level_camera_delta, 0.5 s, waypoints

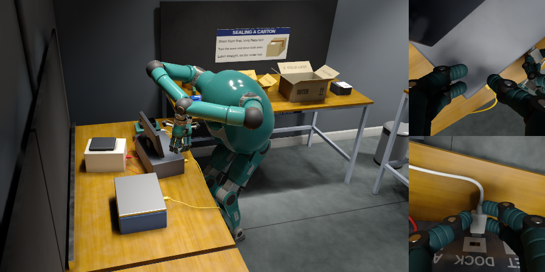R -73 1000 1673, -11 99 -5, 53 1 -85, 9, tips 0 -12 144, 12 12 146, -12 15 147. L -94 918 1538, -13 98 15, 30 -11 95, 22, tips 0 21 146, 12 -19 146, -12 -19 147. Base. Camera 1050, 2 48 87, 100 -4 0

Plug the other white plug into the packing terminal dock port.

R500500500500500500491t500527484i500477489m500474487 L483491507516439493501t500500500i500500500m500500500 B500500500
